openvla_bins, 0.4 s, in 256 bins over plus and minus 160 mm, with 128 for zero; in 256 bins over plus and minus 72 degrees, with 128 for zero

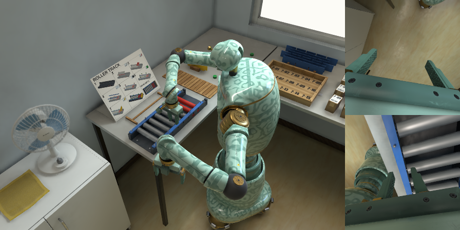R 7 31 1562, 8 70 71, -76 -42 50, 37. L -13 270 1219, 4 72 69, 92 24 -31, 110. Base. Camera 1998, -5 -73 -69

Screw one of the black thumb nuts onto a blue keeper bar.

142 62 160 131 155 156 86 128 128 128 128 128 128 255 128 128 128
